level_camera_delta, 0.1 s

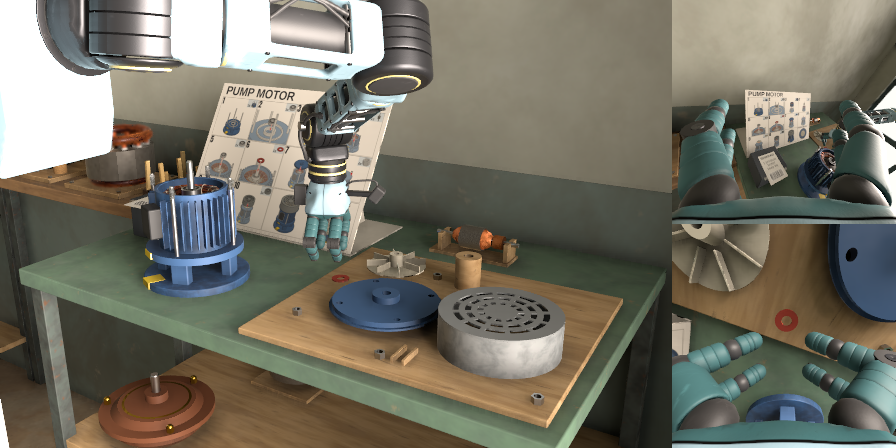R -17 428 1099, 0 100 0, -16 0 -99, 37, tips 19 -27 111, 19 26 111, -19 26 111, -19 -27 111. L -515 68 1336, 93 7 35, 36 -31 -88, 112, tips 19 66 131, 19 -66 131, -19 -66 131, -19 66 131. Base. Camera 472, 0 32 95, 100 1 0

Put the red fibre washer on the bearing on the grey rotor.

R499521499500500500501t500499500i500500500m500500500r500500500 L500500500 B500500500
